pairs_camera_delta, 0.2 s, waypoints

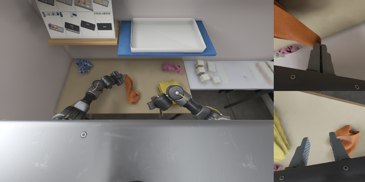R 112 91 764, -14 16 98, -90 40 -19, 40. L -108 -131 897, 47 -33 82, -57 -82 0, 2. Base. Head 0 64. Camera 1617, 0 -44 -90

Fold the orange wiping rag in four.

R: position x=-4 y=-2 z=+3 rotation rx=-0.8 ry=+0.4 rz=+1.0 | L: position x=-7 y=-7 z=+21 rotation rx=-2.5 ry=-0.9 rz=-1.8 grip=-2 | base forward=+0 left=+0 turn_left=+0.0 | head pan=+0.0 tilt=-0.1
